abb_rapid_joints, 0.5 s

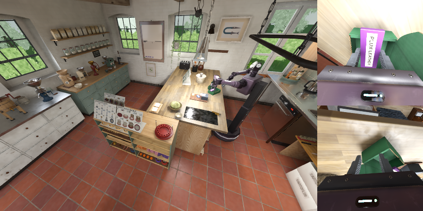R joints 93 53 -104 119 -49 -5 101, 462 -76 115, 23 45 -87, -80 60 10, 46. L joints 96 47 -104 101 -72 8 54, 486 178 101, 0 -17 -99, 100 -1 0, 49. Torso joints 811. Base. Camera -570 1994 1226, 68 -37 -64, -50 -87 -2
T_ROB_R: MoveAbsJ [92.9,53.0,-103.7,118.9,-49.0,-4.8,101.2], vmax, fine, tool0;
T_ROB_R: g_MoveTo 45.8;
T_ROB_L: MoveAbsJ [96.2,47.3,-103.7,101.1,-72.1,7.8,53.5], vmax, fine, tool0;
T_ROB_L: g_MoveTo 49.1;
Set_torso [811.0];
Set_base [0.0,0.0,0.0];

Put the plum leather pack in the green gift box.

T_ROB_R: MoveAbsJ [92.9,53.0,-103.7,119.0,-49.0,-4.8,101.2], vmax, fine, tool0;
T_ROB_L: MoveAbsJ [89.0,36.7,-103.8,96.1,-67.1,2.5,58.1], vmax, fine, tool0;
T_ROB_L: g_MoveTo 41.2;
